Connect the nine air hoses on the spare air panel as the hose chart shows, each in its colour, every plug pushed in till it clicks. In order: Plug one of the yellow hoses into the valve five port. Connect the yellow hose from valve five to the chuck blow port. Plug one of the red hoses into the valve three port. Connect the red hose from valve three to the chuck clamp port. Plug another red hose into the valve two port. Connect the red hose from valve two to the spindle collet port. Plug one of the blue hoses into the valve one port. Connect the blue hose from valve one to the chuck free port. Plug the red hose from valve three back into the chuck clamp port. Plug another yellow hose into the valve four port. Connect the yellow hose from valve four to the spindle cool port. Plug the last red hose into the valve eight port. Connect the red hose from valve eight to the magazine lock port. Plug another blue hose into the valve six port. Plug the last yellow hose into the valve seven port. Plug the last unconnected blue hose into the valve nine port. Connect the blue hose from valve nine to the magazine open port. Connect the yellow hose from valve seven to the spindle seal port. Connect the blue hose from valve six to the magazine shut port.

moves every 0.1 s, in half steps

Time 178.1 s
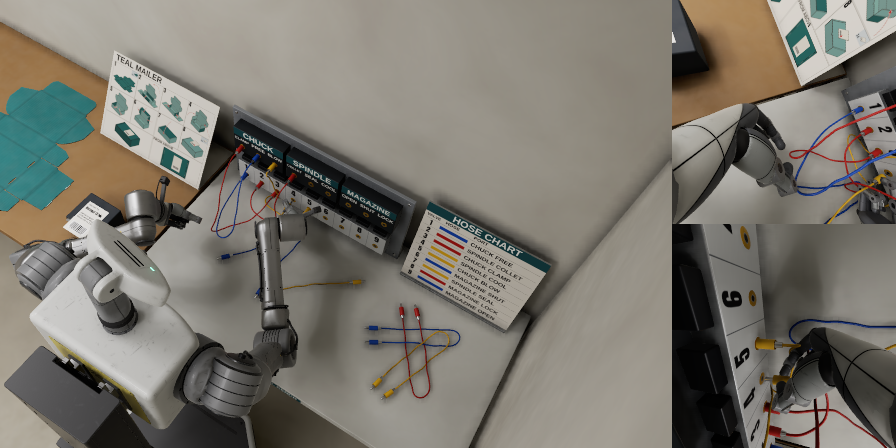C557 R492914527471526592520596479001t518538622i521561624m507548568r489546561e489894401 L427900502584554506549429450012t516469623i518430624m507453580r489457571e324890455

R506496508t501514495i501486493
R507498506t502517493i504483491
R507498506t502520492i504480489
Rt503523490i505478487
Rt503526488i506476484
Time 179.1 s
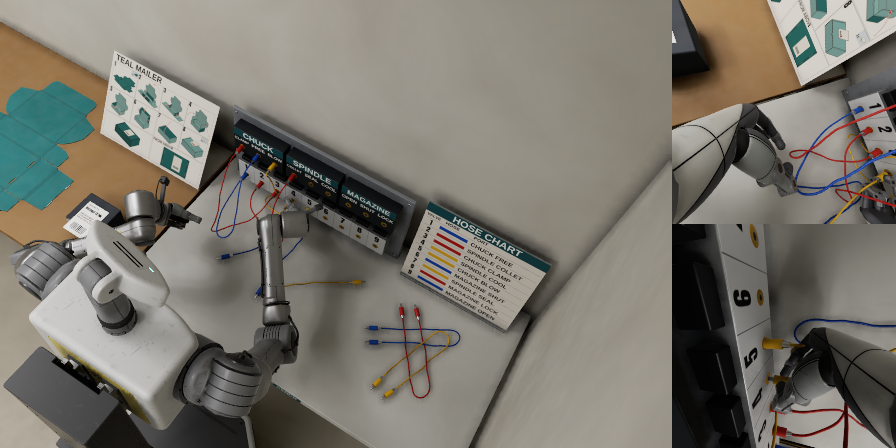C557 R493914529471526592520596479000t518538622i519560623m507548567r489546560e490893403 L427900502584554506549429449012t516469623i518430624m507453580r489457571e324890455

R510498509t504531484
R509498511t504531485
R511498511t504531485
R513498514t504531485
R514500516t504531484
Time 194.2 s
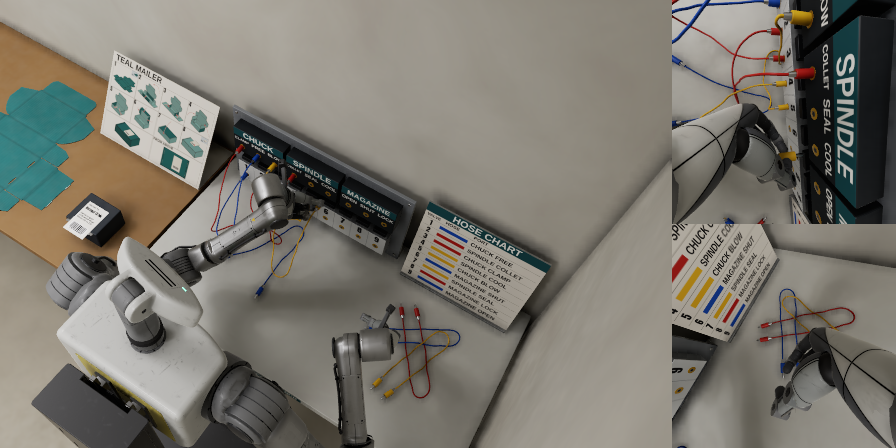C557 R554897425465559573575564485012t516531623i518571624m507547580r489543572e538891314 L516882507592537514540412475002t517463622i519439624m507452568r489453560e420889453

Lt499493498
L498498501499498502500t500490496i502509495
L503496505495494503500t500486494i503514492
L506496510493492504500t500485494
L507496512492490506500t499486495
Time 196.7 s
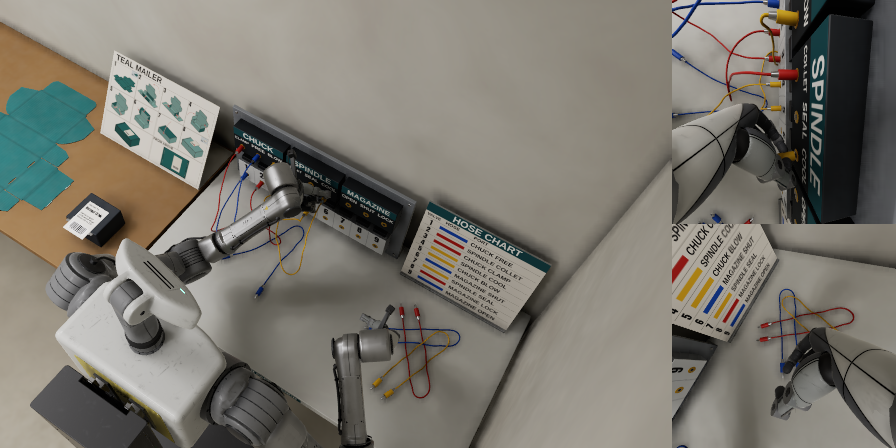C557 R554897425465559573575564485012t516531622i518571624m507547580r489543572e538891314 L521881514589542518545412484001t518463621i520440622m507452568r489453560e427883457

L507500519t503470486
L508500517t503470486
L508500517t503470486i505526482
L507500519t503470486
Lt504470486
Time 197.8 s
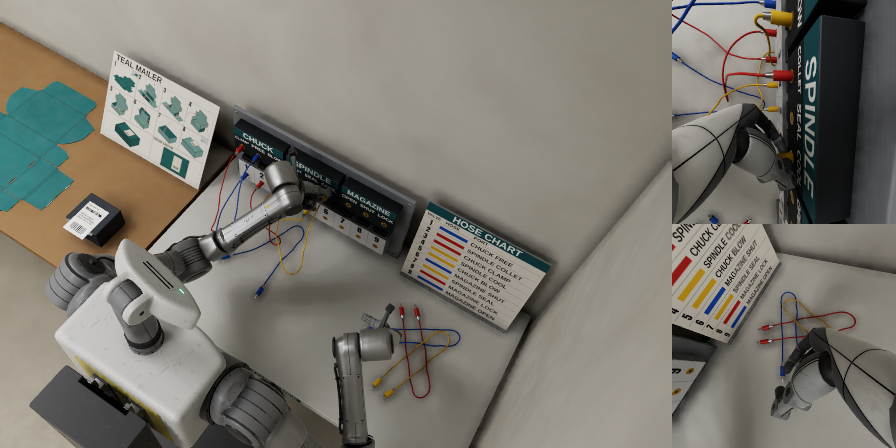C557 R556898426466562571579560486012t516531623i518571624m507547580r489543572e539890314 L521882516589542518545412484002t517464621i519440622m507452568r489453560e428882458

R545522517495488465500 Li500499500
R555526517495484457500 Lt500501500i500499500
R558530516496482453500 Li500499500
R559534518497482451500 Lt499504500i499496500
R561536521499484452500 Lt499506501i499491501m500501505r500502504
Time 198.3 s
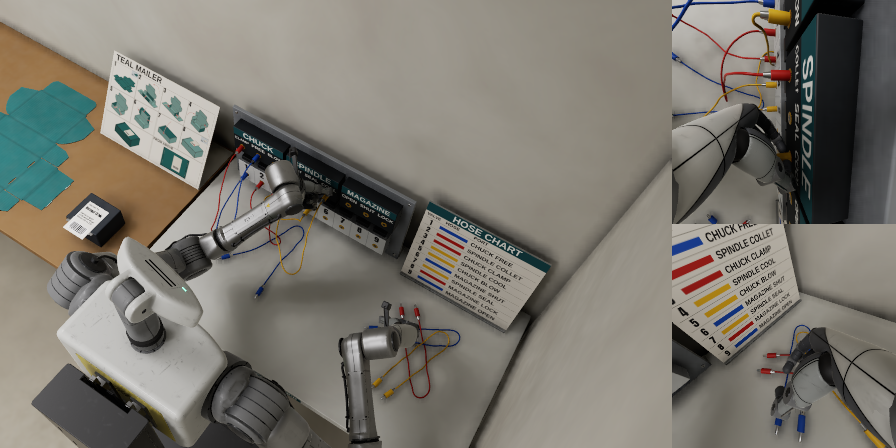C557 R573907431482575564597525497012t516531622i518571624m507547580r489543572e543887314 L522882516589542518545412484007t517467621i519436622m507452568r489453560e427882459

R556540522500484454500e499502502 L490494497t499506501i499491501m500502508r500501505
R546550527502486461500e491510510 L473486493t499505501i499495501m500502508r500501506
R531554529504490472500e482520520 L452478485t500501500i500499500m500500506r500501506
R513548528502496484500e480524526 L435472472t500498500m500499504
R500534521502500492500 L423474456t500497500m500499503r500501504
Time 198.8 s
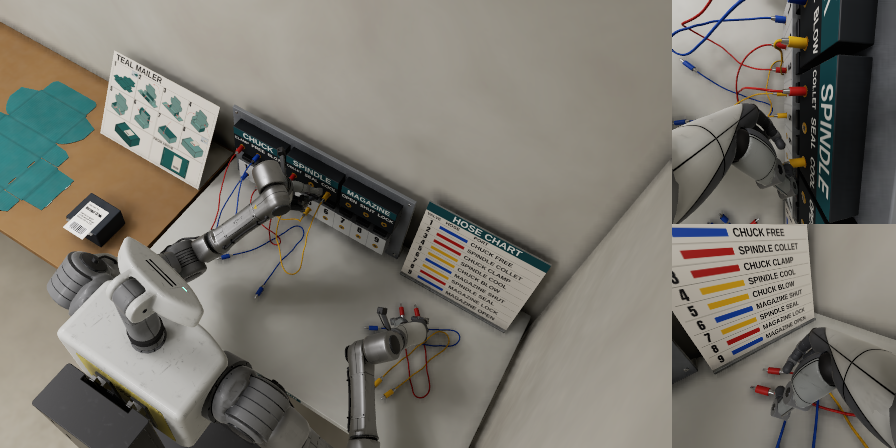C557 R582920438495577563600501507012t516531622i518571624m507547580r489543572e541890317 L512877512589542518545412484013t516471622i518429623m507453579r489456569e423885457

R497516510 L414480437r500501502
L406494428499504498500e448548463
L397512438498510493500e418554467
R496498499 L385532460498516491500e370548489
L377548479498522491500e347542489
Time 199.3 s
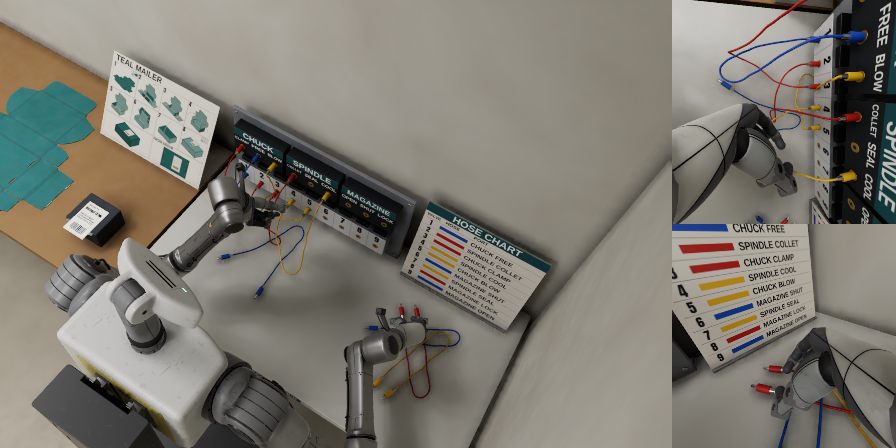C557 R582921438496577564600500506012t516531622i518571624m507547580r489543572e539891318 L486880497592538512539410481012t516469622i518429623m507453580r489456571e404898450

L377556489503524497500e351532476
L378556491511524505500e363522469
L378554489521522514500e367512470
L381552488529520523500e368502468
L391546489532516526500e380492467
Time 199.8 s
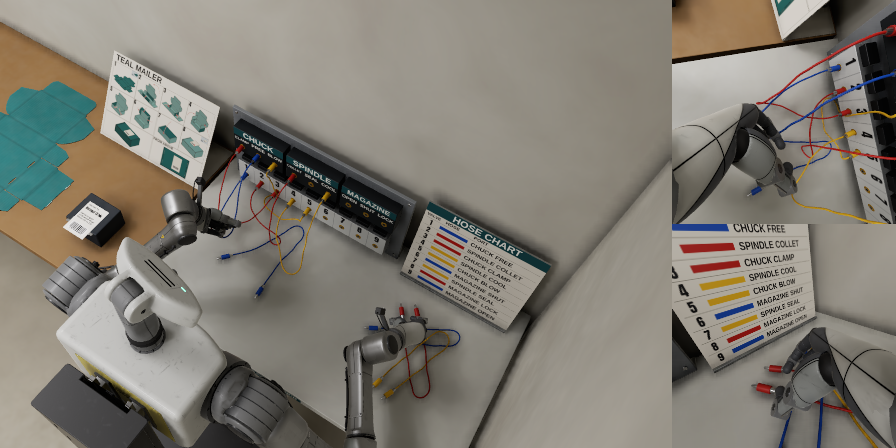C557 R582921438496577564600500506012t516531622i518571624m507547580r489543572e539891318 L454895494589546501543420459012t516469622i518429623m507453580r489456571e367903442

L415536491527510522500e406488472
L446524493519506515500
L474512497510504509500
hold
hold
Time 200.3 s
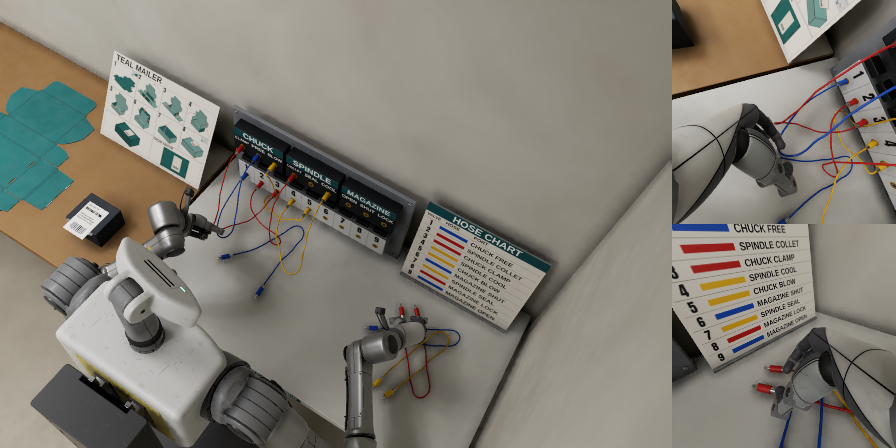C557 R582921439496577564600500506012t516531622i518571624m507547580r489543572e539891319 L444900494584555503548430448012t516469622i518429623m507453580r489456571e352901437

hold
R496510515
R493524531
R493534540
R494536538
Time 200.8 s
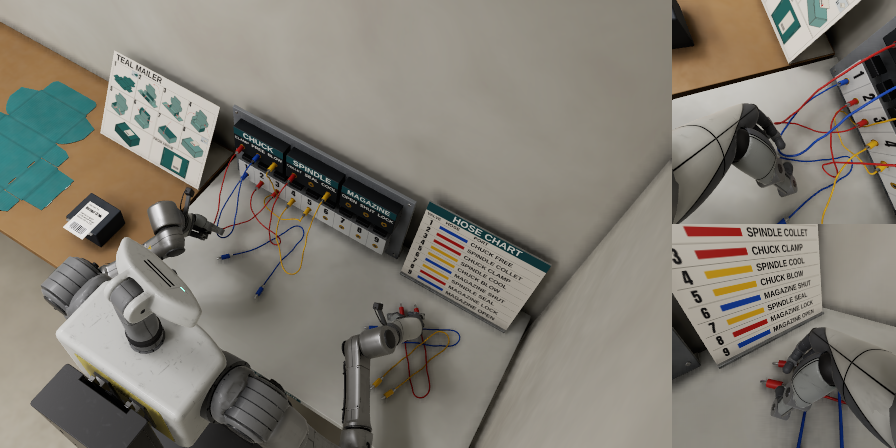C557 R581927445496577564600500506012t516531622i518571624m507547580r489543572e537894324 L444900494584555503548430448012t516469622i518429623m507453580r489456571e352901437

R494532528
R496526515
R498514506
R498506499
Re504498501
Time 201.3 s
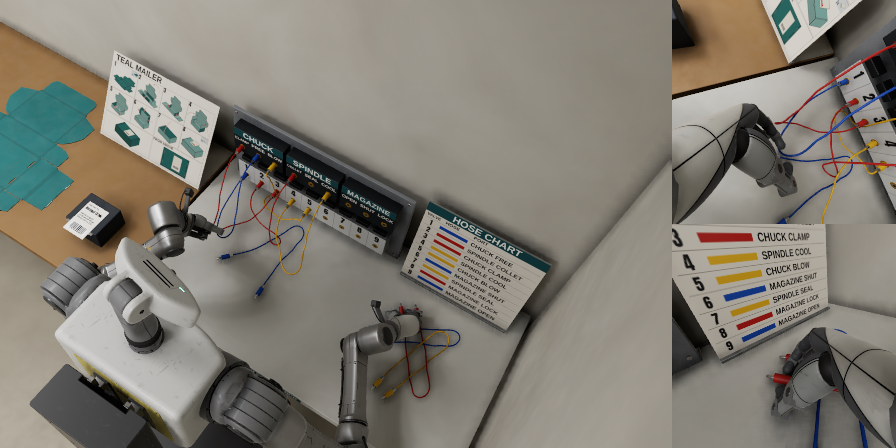C557 R581931448496577564600500506011t517532622i518571624m507547580r489543572e535896329 L444899493584555503548430448012t516469622i518429623m507453580r489456571e352901437

Ri500499500
hold
hold
Rt500499501
hold
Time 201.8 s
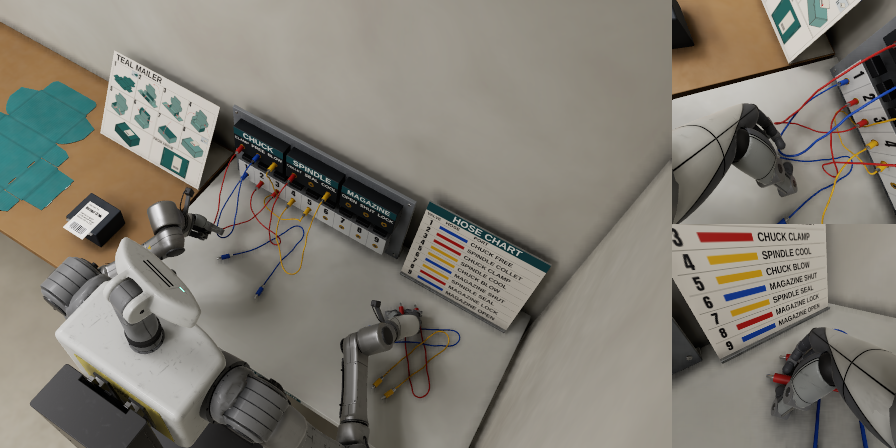C557 R581931448496577564600500506011t517532622i518570624m507547580r489543572e536896329 L444900493584555503548430448012t516469622i518429623m507453580r489456571e352901437

Rt500498501
Rt500500501i500498500
Rt501504500i501495500
hold
Rt501504500i501495500
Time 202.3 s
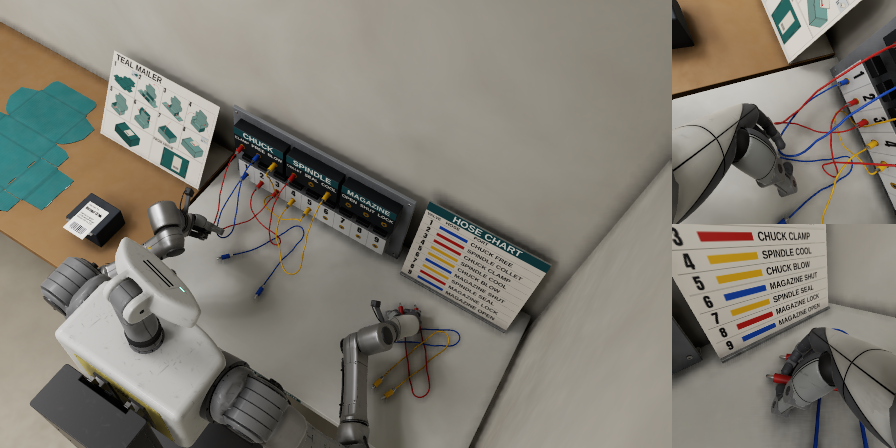C557 R581931448496577564600500506006t517535622i519566624m507547580r489543571e536896329 L444900494584555503548429448012t516469622i518429623m507453580r489456571e352901437

Rt500503501i500495500
Rt500503501i500495500
Rt500499501i500499500
Rt500505498i501494497m500500499r500500499
Rt501511496i502489494m500500496r500500497
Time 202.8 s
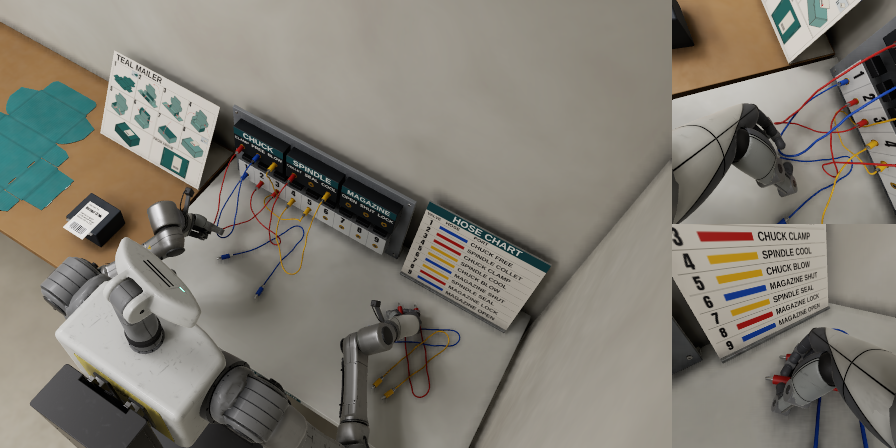C557 R581931448496577564600500506002t517536621i519562623m507547579r489543571e536896329 L444900494584555503548429448012t516469622i518429623m507453580r489456571e352901437

Rt502515495i503485492r500500497
Rt501514496m500500497r500500497
Rt501514496m500500497r500500497
Rt501514496m500500497r500500497
Rt501514495m500500497r500500497
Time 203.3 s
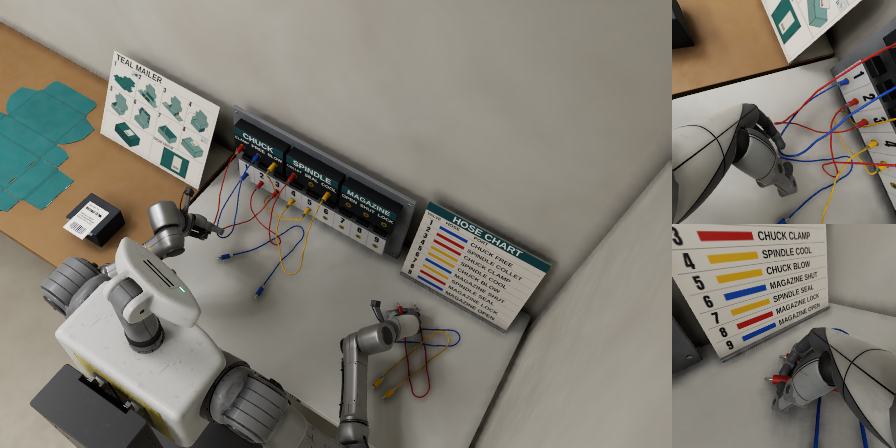C557 R581931448496577564600500506000t518537621i521561623m507547574r489543566e536896329 L444900494584555503548430448012t516469622i518429623m507453580r489456571e352901437

Rt501514495m500500497r500501497
Rt501514495m500500497r500501497
R501500496t501514496m500500497r500501497
R502482494501502504500t501514496m500500497
R504456493502500509500t501514495m500501498r500501498
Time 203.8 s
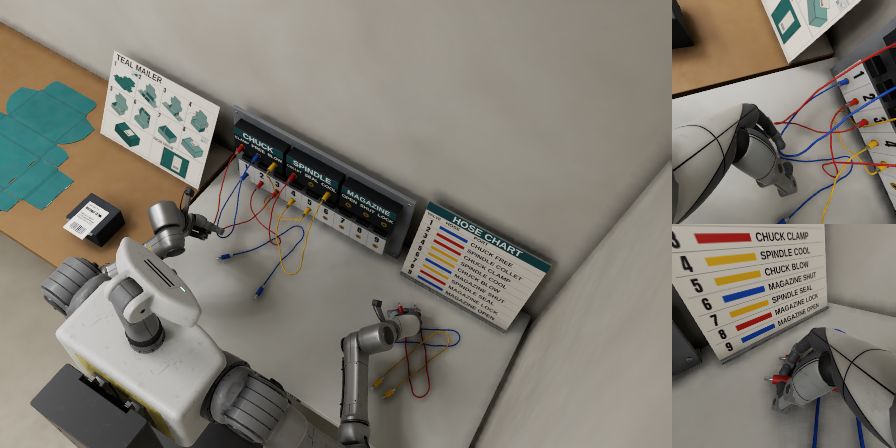C557 R581929448495576564600502506000t518538622i521561623m507547569r489545561e536896328 L444900494584555503548430448012t516469622i518429623m507453580r489456571e352901437

R503428488502500515500t501510497i500490496m500501498
R505412483501500519500t500508498i499492497m500501499r500502499e552458485
R506404477500498523500t501509497i500490495e559448481
R510400472501498525500t501511496i502488494e560442477
R513396460502496532500t501512496i503487493
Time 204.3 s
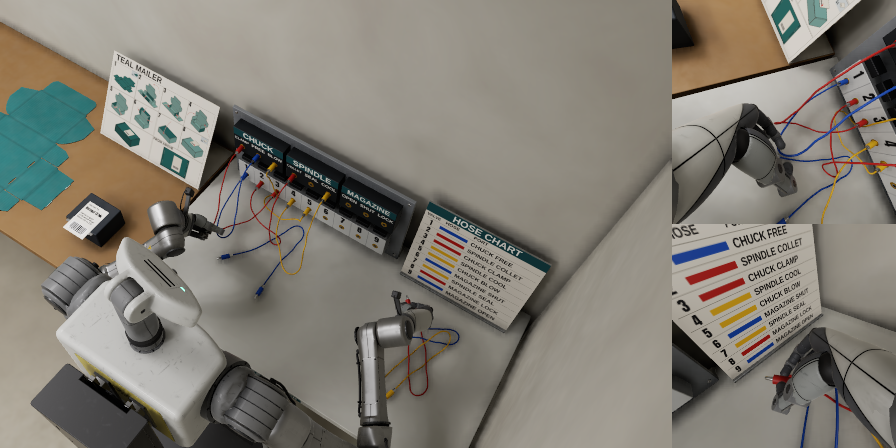C557 R583906443480573566598521506001t518537622i520561624m507548568r489547560e548885323 L444900494584555503548430448012t516469622i518429623m507453580r489456571e352901437

R516394448504496538500t501514495i503486492
R518394441503494542500t501514495
R517394438503494542500t501513495
R516392442503494540500t501513495
R515392446504494538500t501513495
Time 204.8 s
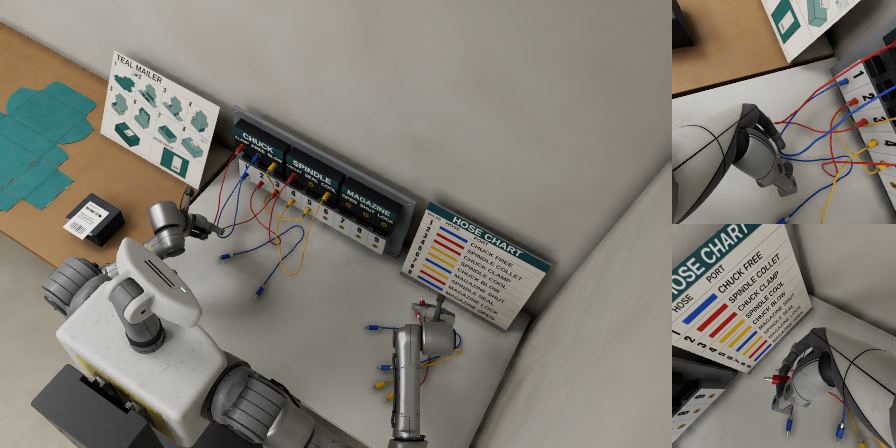C557 R586879428454558567584554511001t518538622i522561623m507548568r489547560e560867311 L445899493584555503548430448012t516469622i518429623m507453580r489456571e352901437

R513388454504492536500t501513495
R511388460504492532500t501513495
R509386469503492528500t501513495
R507388475504492524500t501513495
R505388483505494520500t501513495
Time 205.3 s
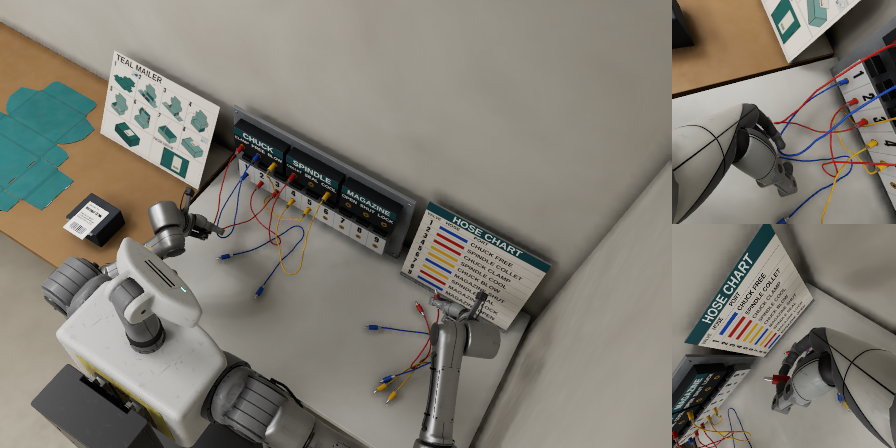C557 R589850420437541566567572518001t518538622i522561623m507548568r489547560e567850308 L445899493584555503548430448012t516469622i518429623m507453580r489456571e352901437

R501388488504494516500t501513495
R501386490503494513500t501513495
R500388492503494513500t501513495
R500390492505494514500t501513495
R500390492505496514500t501512496i499488493
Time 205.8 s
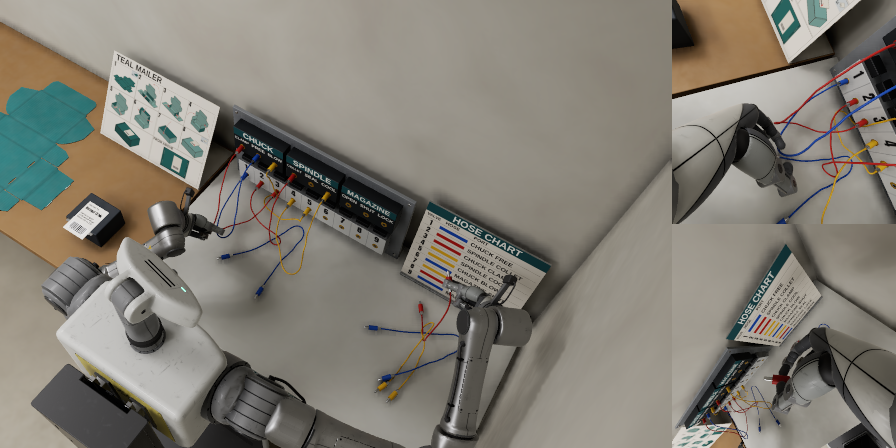C557 R589821417430531564556579523001t518538622i522561623m507548568r489547560e573836312 L445900493584555503548430448012t516469622i518429623m507453580r489456571e352901437

R500390492505496514500t501510497i499490495
R500390494503494513500t501508498i501491496
R500392494503494513500t501510497i502490495
R500394494505494512500t501509497i502491495
R498410493504496509500t500510496i501489494
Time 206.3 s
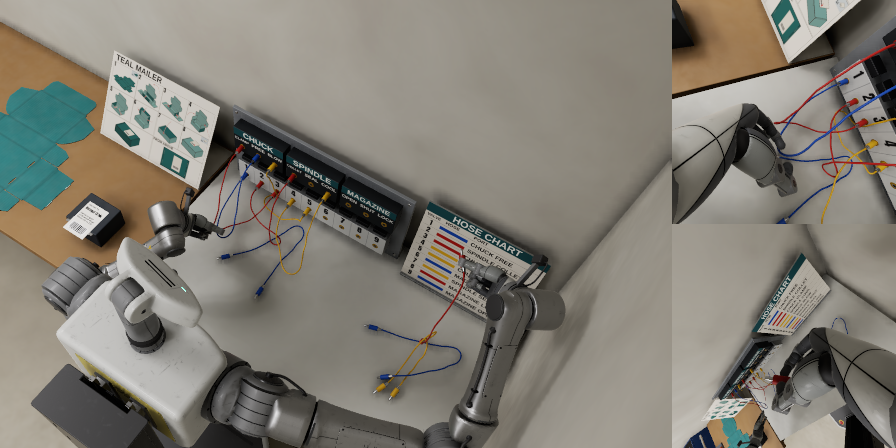C557 R590793416424521562545585528001t518537622i520561624m507548568r489547560e577820319 L445900493584555503548430448012t516469622i518429623m507453580r489456571e352901437

R497432495502498507500t501511496i502488493
R497462497501498504500t501513496i502487493
R496484499t500512496
R496496499t500507498i501492496
Rt500505498i501494497
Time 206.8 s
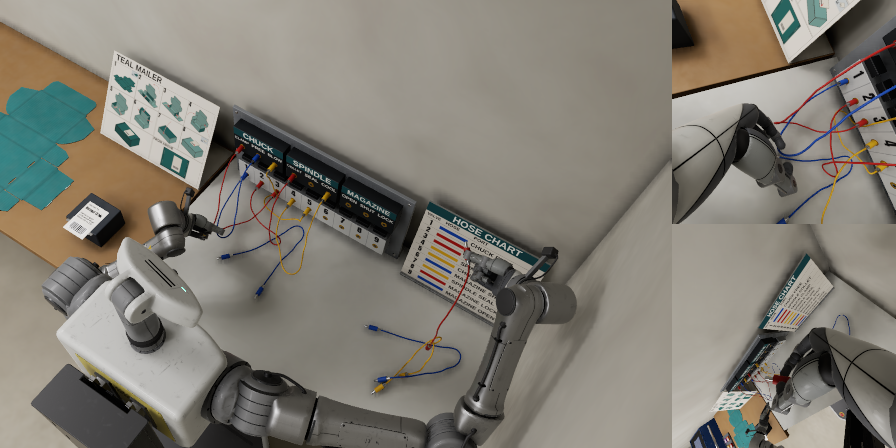C557 R590787415423518561543586529002t517537622i519561623m507548568r489547560e578814322 L445900493584555503548430448012t516469622i518429623m507453580r489456571e352901437

Rt500506498
Rt500506498
Rt500506499
R494498500t500506499
Rt500506498
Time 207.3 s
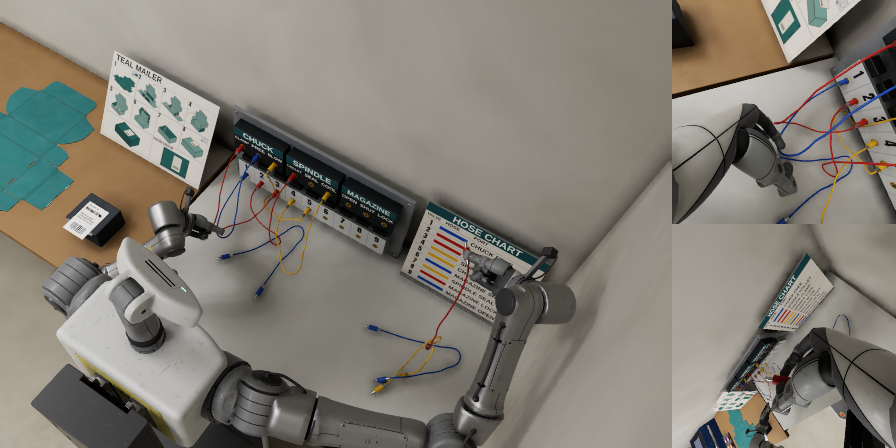C557 R589787415423518561543586529002t517537622i520561623m507548568r489547560e578814322 L445900493584555503548430448012t516469622i518429623m507453580r489456571e352901437

Rt500506498
Rt500506498
Rt499506498
Rt499506498
Rt499506498
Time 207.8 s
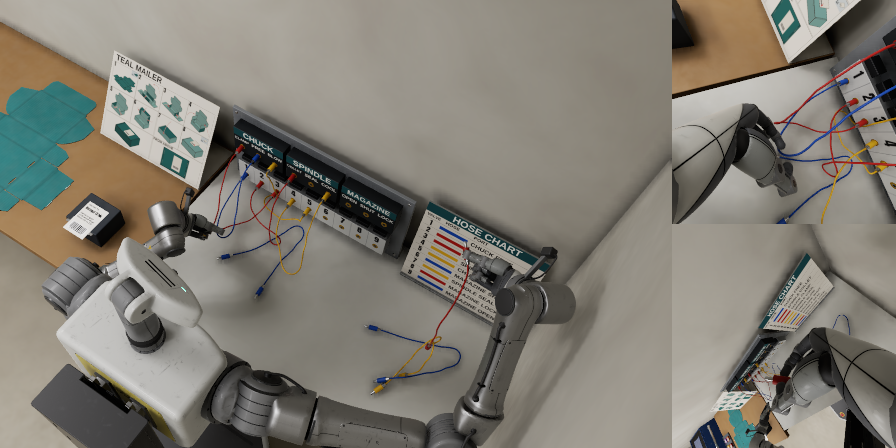C557 R589787415423518561543586529002t517537622i520561623m507548568r489547560e578814322 L445900493584555503548430448012t516469622i518429623m507453580r489456571e352901437

Rt499506498
Rt499506498
Rt499506498
Rt499506498
Rt499506498
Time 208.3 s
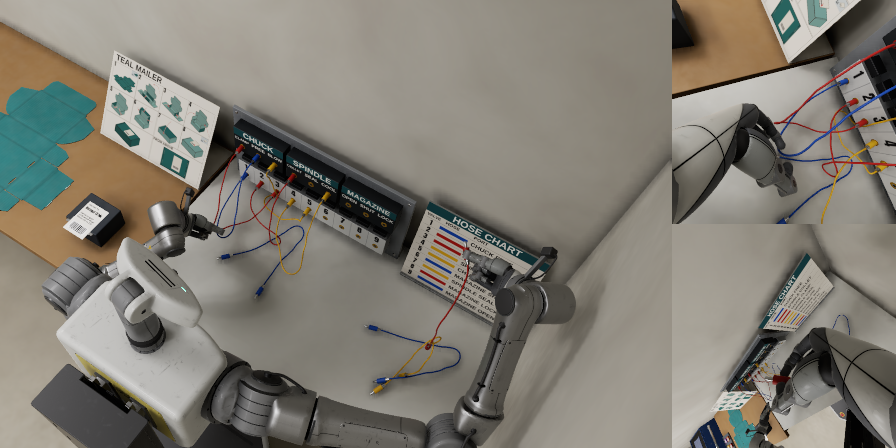C557 R589787415423518561543586529002t517537622i520561623m507548568r489547560e578814322 L445899493584555503548430448012t516469622i518429623m507453580r489456571e352901437

Rt499506498
Rt499506498
Rt499506499
Rt498506499
Rt498506498
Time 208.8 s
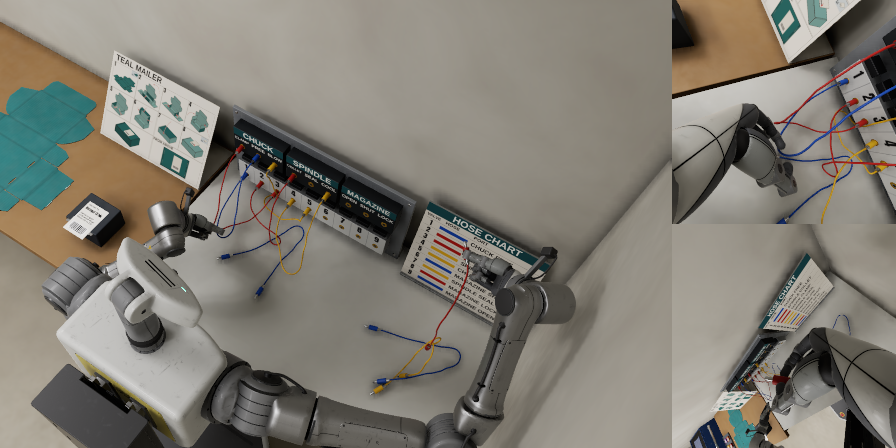C557 R589787415423518561543586529002t517536622i520561623m507548568r489547560e578814322 L445899493584555503548430448012t516469622i518429623m507453580r489456571e352901437

Rt498507498
Rt498507498
Rt498506498
Rt498506498
Rt498506498
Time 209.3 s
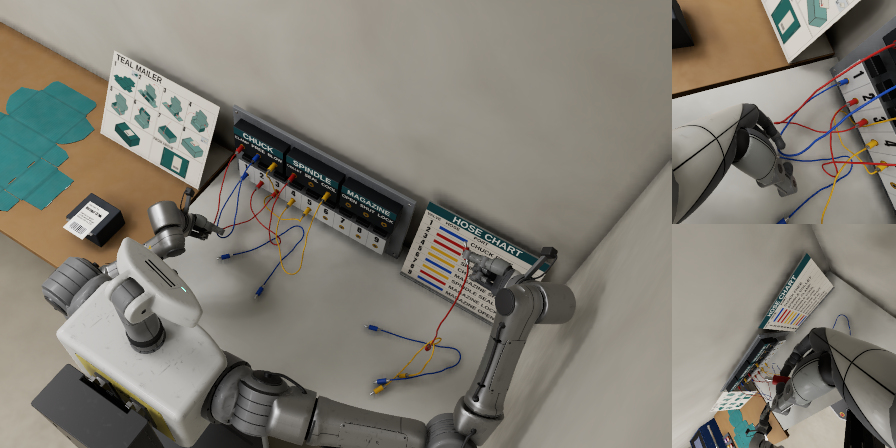C557 R589787415423518561543586529002t517537622i520561623m507548568r489547560e578814322 L445900493584555503548430448012t516469622i518429623m507453580r489456571e352901437

Rt498506498
Rt498506498
Rt498506498
Rt498506498
Rt498506498
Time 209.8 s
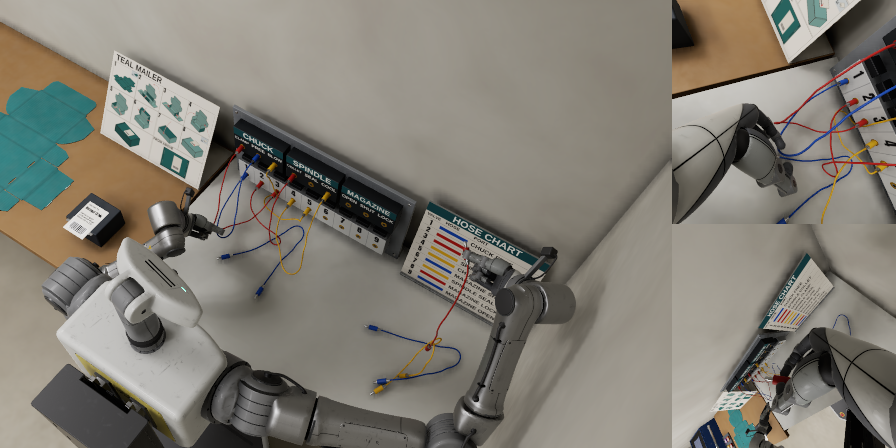C557 R589787415423518561543586529002t517537622i520561623m507548568r489547560e578814322 L445900493584555503548430448012t516469622i518429623m507453580r489456571e352901437

Rt497506498
R494494498t497506498
R489478495t497506498
R482458491t497506498e499470498
R476442489t497506498e496456493
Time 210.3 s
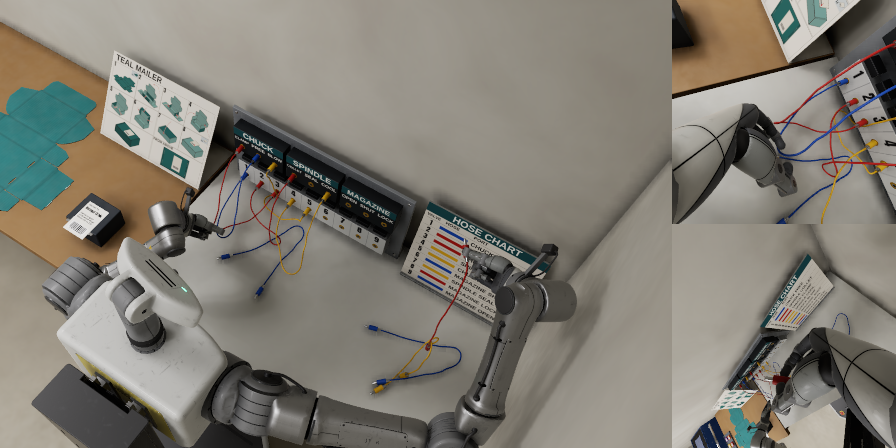C557 R588781414423518561543586529002t517536622i520561623m507548568r489547560e578811322 L445900493584555503548430448012t516469622i518429623m507453580r489456571e352901437

R472436488t497506498e495454495
R470434488502502501500t497506498e498460501
R469436491t497506498
R459442497t497506498
R447450504t497506498
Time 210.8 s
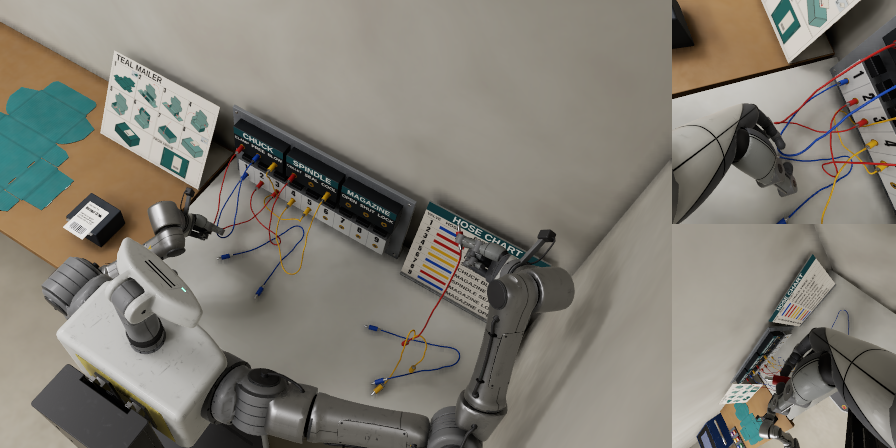C557 R579766413423518562543586529002t517536622i520561623m507548568r489547560e577801321 L445899493584555503548430448012t516469622i518429623m507453580r489456571e352901437

R436462515t497506498
R428472522t497506498
R424484527t497506498
R421492530t497508497i501492496
R423496531t497509497i501491495
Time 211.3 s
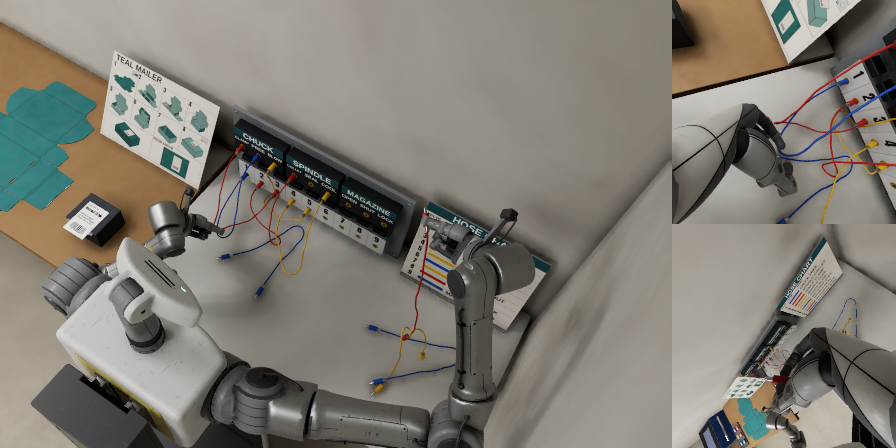C557 R561761420423518562543586529002t517537622i519561623m507548568r489547560e577798324 L445900493584555503548430448012t516469622i518429623m507453580r489456571e352901437

R423494531t498511496i502489494
R423494531t498512496i503488494
R421494532500502500500t498514495i503487493e505496535
R421494532t498514495e505496541
R423494531t498514495
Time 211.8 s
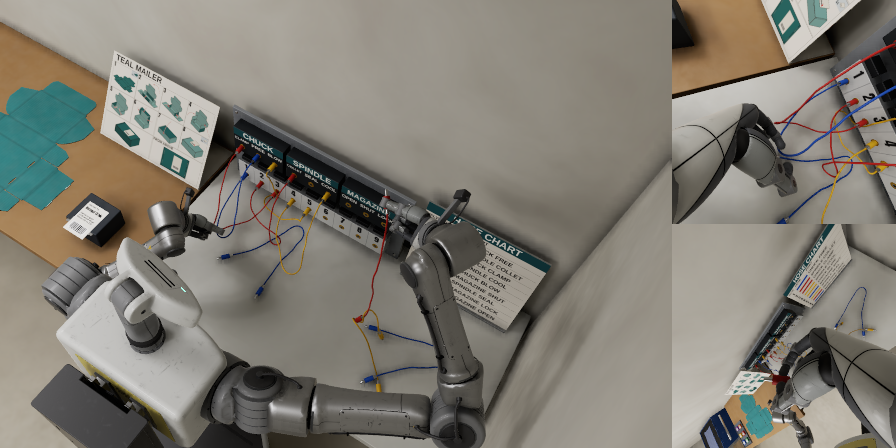C557 R541760428424518563544586528001t518537622i522561623m507548568r489547560e578796331 L445900493584555503548430448012t516469622i518429623m507453580r489456571e352901437

R430494526t498514495
R443494519t498514495
R466496511502500499500t498514495
Rt498511496i499489495
Rt497507498i498494497
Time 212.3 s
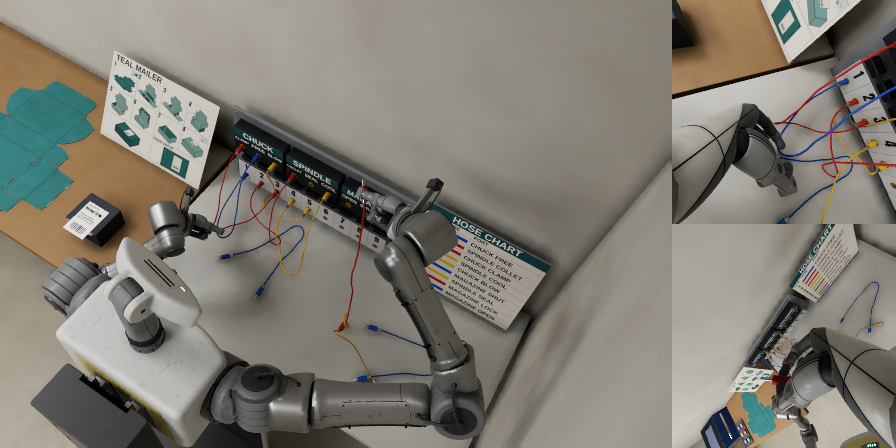C557 R532760432424518563544585529001t517537622i521561623m507548568r489547560e578794337 L444900494584555503548430448012t516469622i518429623m507453580r489456571e352901437

Rt497509497i499492496
Rt497510496i501490494
Rt498512495i502488493
Rt498513495i503487493
Rt498514495i503486493
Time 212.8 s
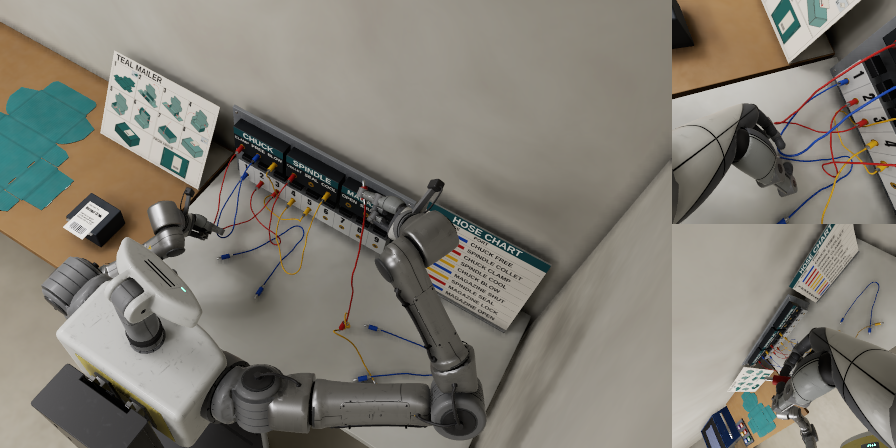C557 R532760432424518563544585529001t518537622i521561623m507548568r489547560e578794337 L444900493584555503548430448012t516469622i518429623m507453580r489456571e352901437

Rt498514495i502487493
Rt498514495
Rt498514495i499489494
Rt498514495i499488494
Rt498514495
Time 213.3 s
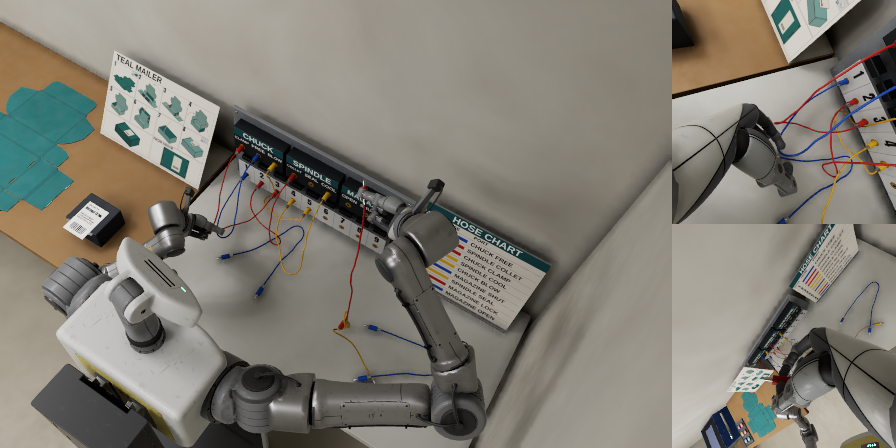C557 R532760432424518563544585529001t517537622i521560623m507548568r489547560e578794337 L444900493584555503548430448012t516469622i518429623m507453580r489456571e352901437

Rt498514494
Rt498514495i501487493
Rt498514495i502487493
Rt498514495
Rt498514495
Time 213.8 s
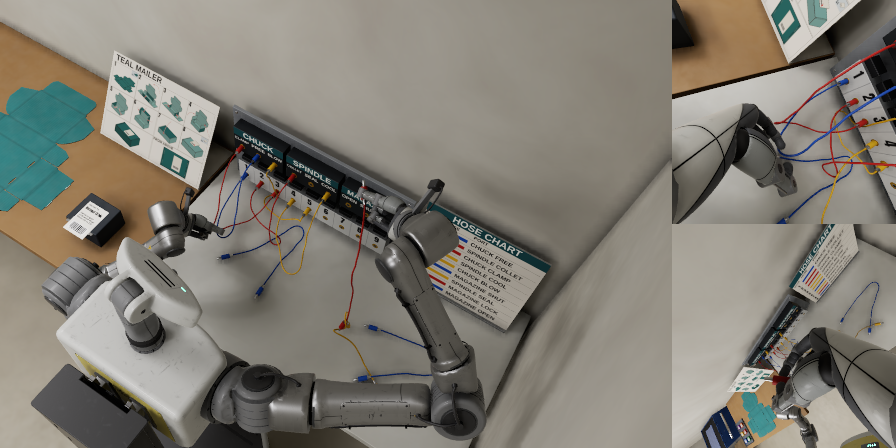C557 R532760432424518563544585529001t517537622i521560623m507548568r489547560e578794337 L444900493584555503548430448012t516469622i518429623m507453580r489456571e352901437

Rt498514495
Rt498514494
Rt498514494i500488493
Rt498514494
Rt498514495
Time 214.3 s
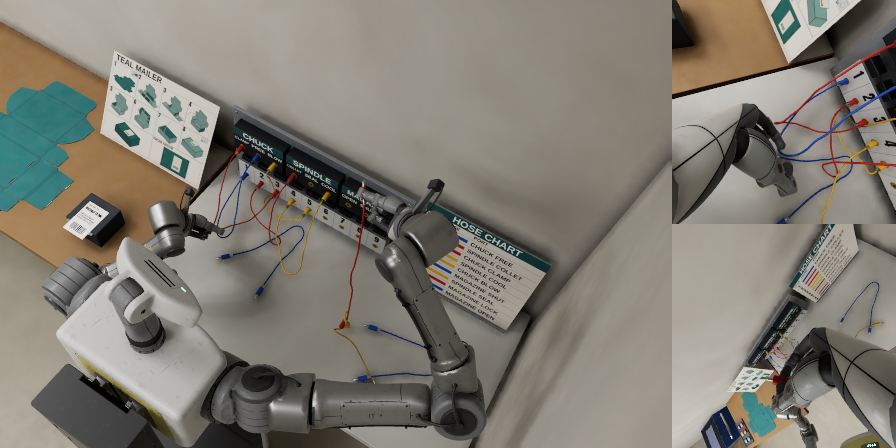C557 R532760432424518563544585529001t517537622i519560623m507548568r489547560e578794337 L444900493584555503548430448012t516469622i518429623m507453580r489456571e352901437

Rt498514495i503487493
Rt498514495
Rt497514495
Rt497514494i500488493
Rt498514494
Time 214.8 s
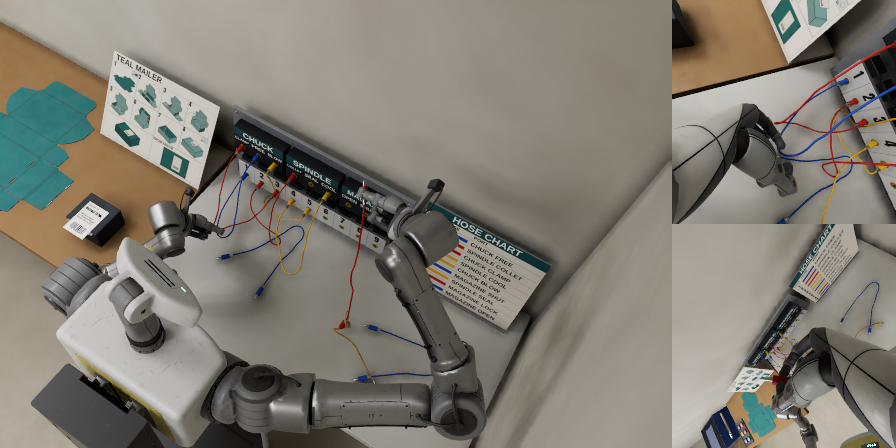C557 R532760432424518563544585529001t517537622i520560623m507548568r489547560e578794337 L444900493584555503548430448012t516469622i518429623m507453580r489456571e352901437

Rt498514494
Rt498514495i503487493
Rt498514495
Rt497514495
Rt497514494i500488493
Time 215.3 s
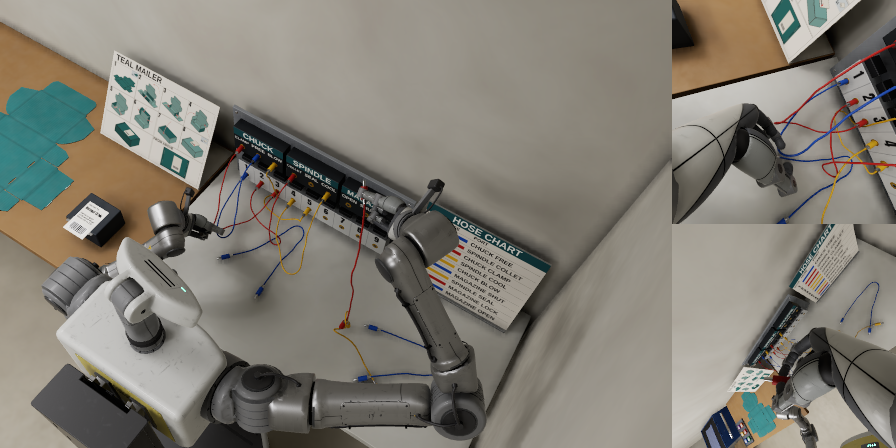C557 R532760432424518563544585529001t517537622i522560623m507548568r489547560e578794337 L444900493584555503548430448012t516469622i518429623m507453580r489456571e352901437

Rt498514495
Rt498514494
Rt497514494i502487493
Rt497514494
Rt497514495i503487493
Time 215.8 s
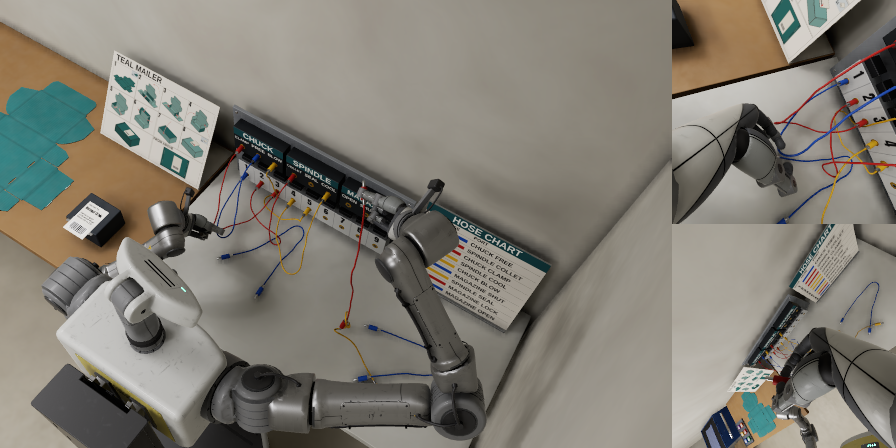C557 R532760432424518563544585529001t517537622i519560623m507548568r489547560e578794337 L444900493584555503548430448012t516469622i518429623m507453580r489456571e352901437

Rt497514495
Rt497514495
Rt497514495i501488494
Rt497514494
Rt497514494
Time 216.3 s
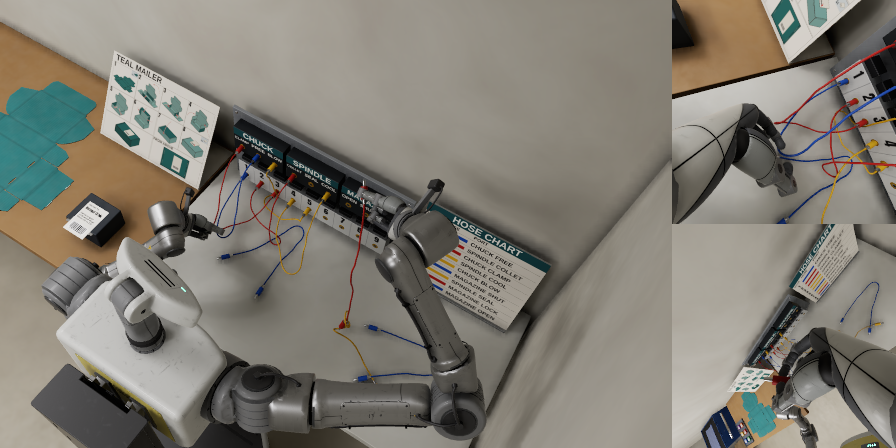C557 R532760432424518563544585529001t517537622i522560623m507548568r489547560e578794337 L444900493584555503548430448012t516469622i518429623m507453580r489456571e352901437

Rt497514494
Rt497514495
Rt497514495
Rt497514495
Rt497514495
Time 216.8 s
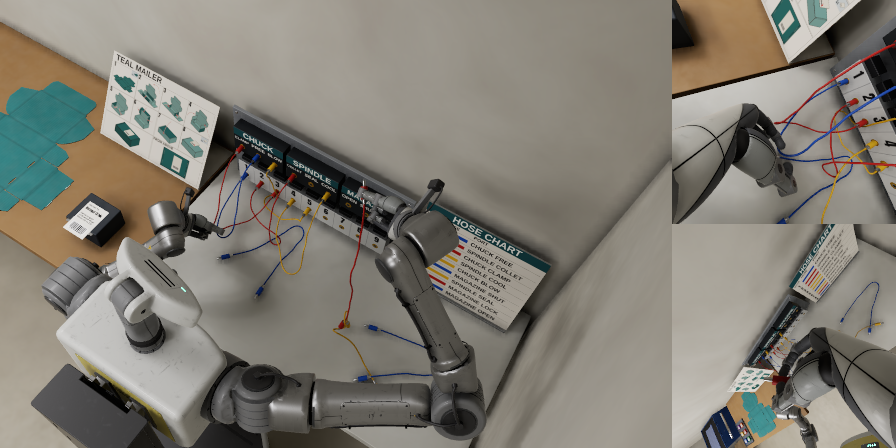C557 R532760432424518563544585529001t517537622i522560623m507548568r489547560e578794337 L444900493584555503548430448012t516469622i518429623m507453580r489456571e352901437

Rt497514494
Rt497514494
Rt497514494
Rt498514495
Rt498514495
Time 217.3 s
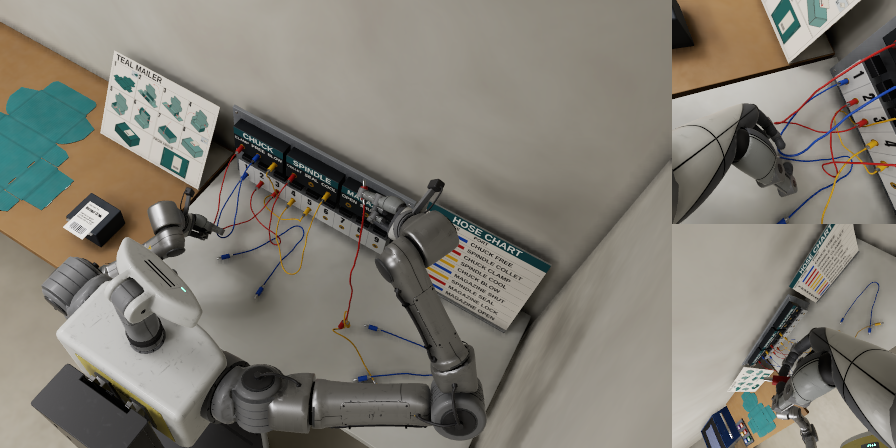C557 R532760432424518563544585529001t518537622i522560623m507548568r489547560e578794337 L444900493584555503548430448012t516469622i518429623m507453580r489456571e352901437

Rt498514495
Rt498514494
Rt498514494
Rt498514494
Rt498514495
